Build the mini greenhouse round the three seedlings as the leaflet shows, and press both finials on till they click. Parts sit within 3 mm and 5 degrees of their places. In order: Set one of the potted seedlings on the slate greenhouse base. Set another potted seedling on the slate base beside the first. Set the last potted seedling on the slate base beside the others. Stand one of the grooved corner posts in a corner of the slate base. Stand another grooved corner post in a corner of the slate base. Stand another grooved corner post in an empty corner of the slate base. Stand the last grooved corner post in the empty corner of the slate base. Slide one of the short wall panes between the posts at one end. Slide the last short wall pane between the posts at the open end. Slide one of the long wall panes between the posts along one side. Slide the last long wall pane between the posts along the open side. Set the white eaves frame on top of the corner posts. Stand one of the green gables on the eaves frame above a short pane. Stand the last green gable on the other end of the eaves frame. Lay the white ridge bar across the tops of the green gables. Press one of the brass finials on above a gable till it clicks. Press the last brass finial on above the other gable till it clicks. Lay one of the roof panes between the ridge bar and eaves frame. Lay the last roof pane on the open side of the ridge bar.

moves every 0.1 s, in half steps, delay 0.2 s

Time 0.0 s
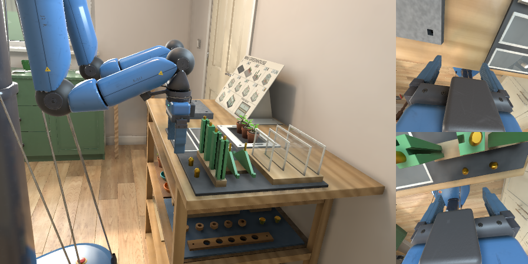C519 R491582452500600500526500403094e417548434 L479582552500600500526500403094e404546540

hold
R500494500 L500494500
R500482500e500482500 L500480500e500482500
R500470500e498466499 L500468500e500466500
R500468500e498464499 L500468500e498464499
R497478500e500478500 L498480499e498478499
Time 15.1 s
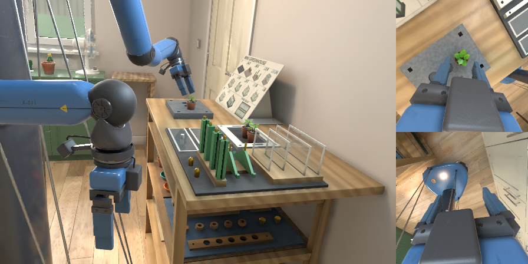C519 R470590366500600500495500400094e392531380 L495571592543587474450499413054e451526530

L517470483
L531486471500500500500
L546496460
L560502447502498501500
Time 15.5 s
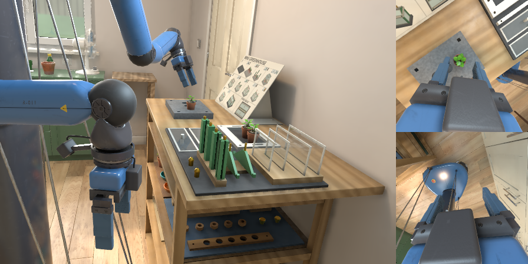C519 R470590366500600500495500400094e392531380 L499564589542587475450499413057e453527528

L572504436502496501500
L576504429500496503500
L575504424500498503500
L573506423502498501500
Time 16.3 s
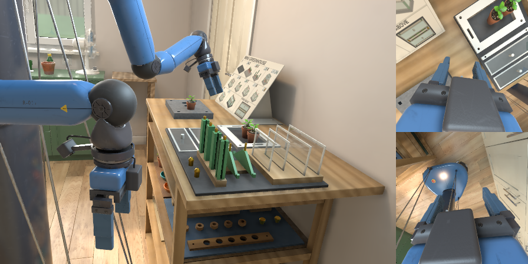C519 R470590366500600500495500400094e392531380 L529567557540589479453500411057e459535508

L555516413500498503500
L554518412500498503500
L553516413500498500500
L545514422500498500500
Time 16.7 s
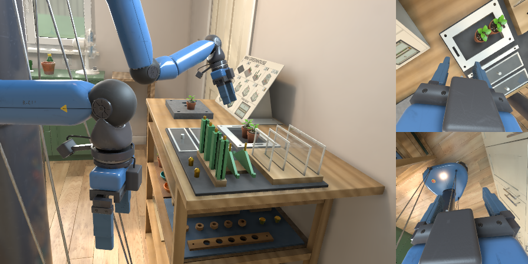C519 R470590366500600500495500400094e392531380 L541570538539590481456500410057e460538498

L536514435502498501500
L525510453
L515506471
L508502488
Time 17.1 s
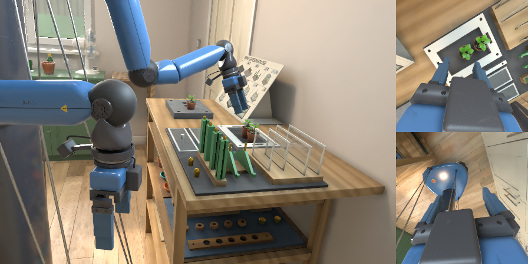C519 R470590366500600500495500400094e392531380 L549573523538591482457500410057e460539493

L503500497
hold
hold
hold
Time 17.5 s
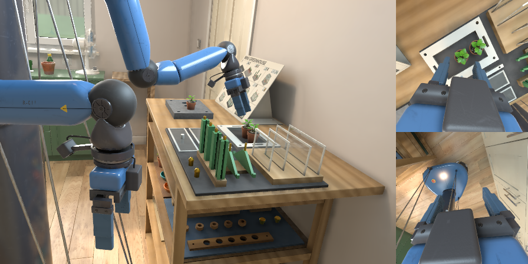C519 R470590366500600500495500400094e392531380 L550574521539590482457500410057e460539493

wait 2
L500512500499498502500
L503524500
L507538498
L510548495
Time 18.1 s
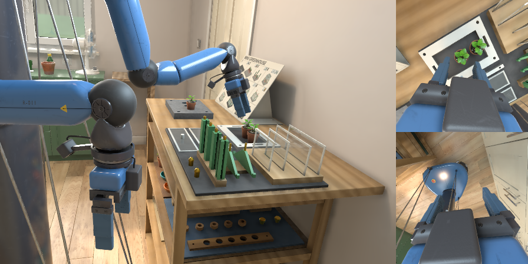C519 R470590366500600500495500400094e392531380 L550576521538591482458499409057e460539493

L510552495
L510550495
L508540497
L505528497
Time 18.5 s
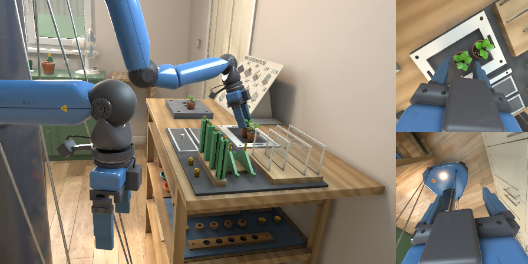C519 R470590366500600500495500400094e392531380 L552587520538591482458499409057e460539492

L503514500
hold
L500498500
L498498499500500500484
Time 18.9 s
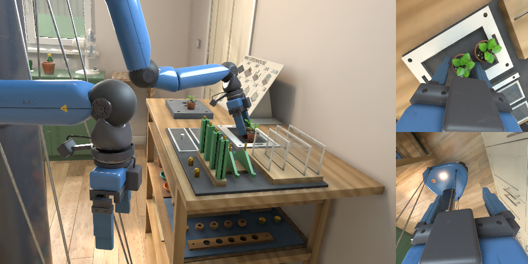C519 R470590366500600500495500400094e392531380 L553591520538591482458499409057e461539492

hold
hold
hold
hold
hold
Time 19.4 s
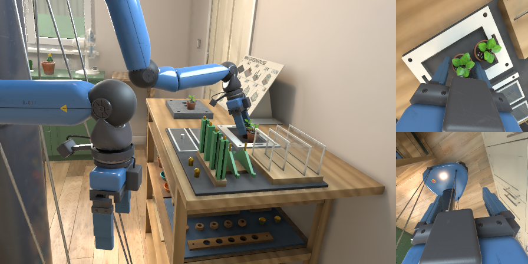C519 R470590366500600500495500400094e392531380 L553591520538591482458499409046e461539492

hold
L500500500500500500497
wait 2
L502486501
L502472501
L500454500
L498438499
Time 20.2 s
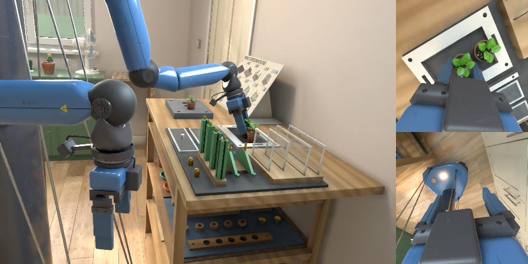C519 R470590366500600500495500400094e392531380 L553589520538591482458499409043e461539492

L497428503
L496430507
L491448519
L486470531
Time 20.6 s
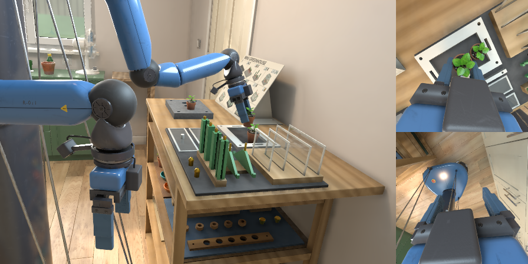C519 R470590366500600500495500400094e392531380 L553576520538591482458500409043e462538493

L476482548
L467484564
L460482579
L455480588
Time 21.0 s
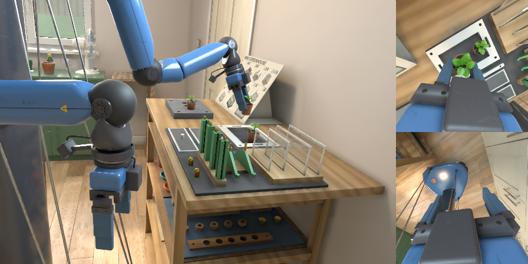C519 R470590366500600500495500400094e392531380 L549569529538591482458500409043e463537497

L452480591
L448482590
L445482590
L443484589
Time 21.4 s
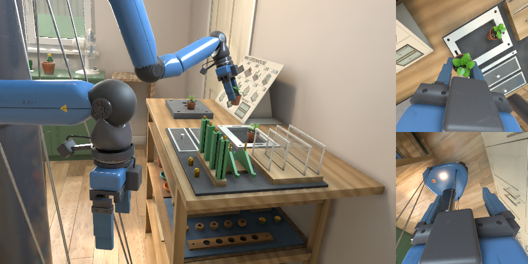C519 R470590366500600500495500400094e392531380 L539565548538590481458499409043e463535506

L442488585
L437492583
L433498582
L433504579
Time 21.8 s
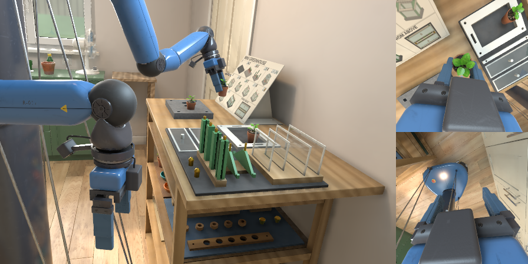C519 R470590366500600500495500400094e392531380 L527562568538590481457499410043e462531517

L430508577
L428512575503500500500
L428516573
L432518568
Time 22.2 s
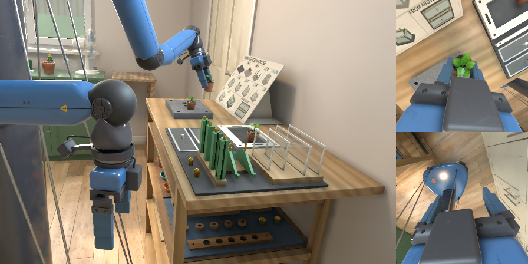C519 R470590366500600500495500400094e392531380 L512563586538590481457499410043e458527527

L443516556
L455516543
L469526529
L481538518
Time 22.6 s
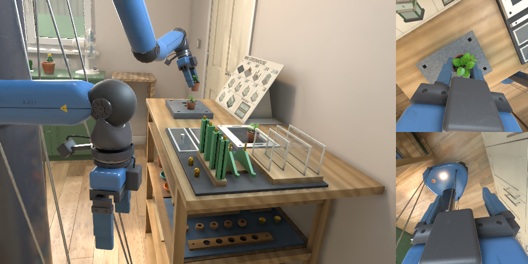C519 R470590366500600500495500400094e392531380 L498567600539590482457500410043e454522535

L492554509
L497562503
L499552502
L499534502
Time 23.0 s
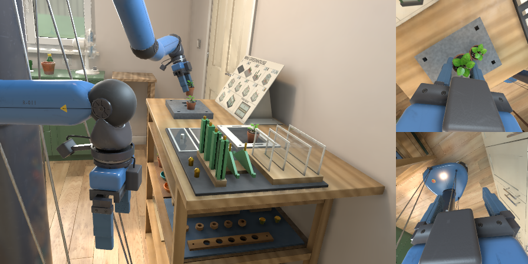C519 R470590366500600500495500400094e392531380 L495577604539590482457500410043e453521537

L498518499
hold
L501502498
hold
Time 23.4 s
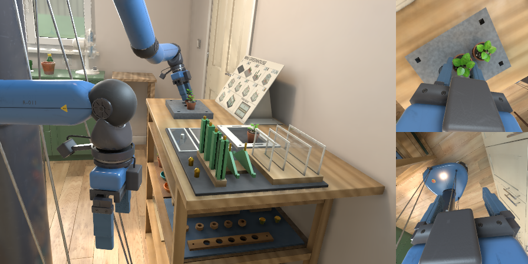C519 R470590366500600500495500400094e392531380 L495584604538591482457500410043e453521537

L500500500
hold
hold
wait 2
L497506500497500500500
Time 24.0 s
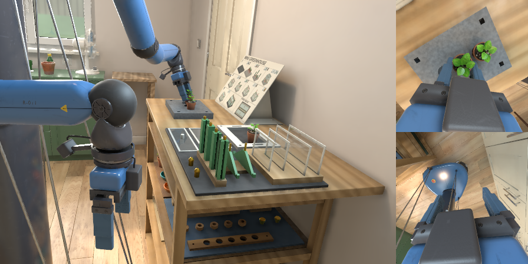C519 R470590366500600500495500400094e392531380 L495584604538591482457500409043e453521537

L497514500
L499518502
L499516502
L499510502
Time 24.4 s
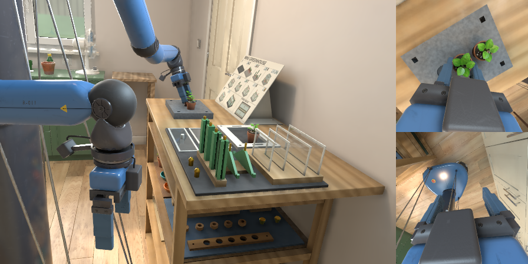C519 R470590366500600500495500400094e392531380 L494587604538590481457499410043e453519539

L498502499
hold
hold
L500500500500500500511
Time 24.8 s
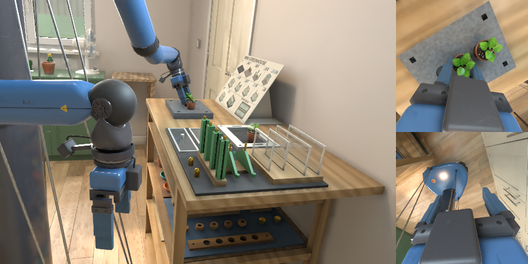C519 R470590366500600500495500400094e392531380 L494588604538590481458499409043e453519539

hold
hold
hold
hold
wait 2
